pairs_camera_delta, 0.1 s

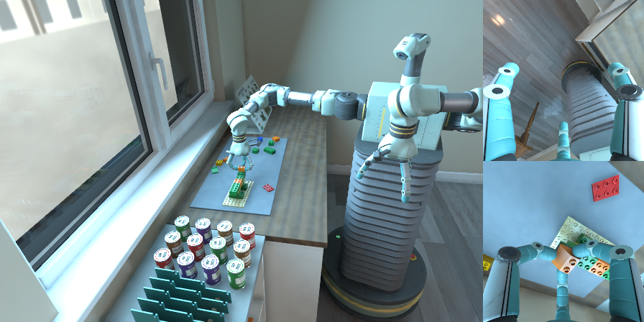R 3 37 1397, 8 86 50, -25 50 -83, 30, tips 0 -20 131, 23 11 133, -21 10 133. L 431 56 864, 7 85 51, -89 -18 41, 142, tips 0 82 147, 71 -41 147, -71 -41 147. Base. Camera 841, -7 -86 -51

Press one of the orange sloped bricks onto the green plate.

R: position x=+0 y=+1 z=+0 rotation rx=+0.0 ry=-0.1 rz=-0.1 grip=-15 thumb thumb_x=+0 thumb_y=+0 thumb_z=+1 index index_x=-1 index_y=+0 index_z=+0 middle middle_x=+1 middle_y=+0 middle_z=+0 | L: position x=+0 y=+0 z=+0 | base forward=+0 left=+0 turn_left=+0.0
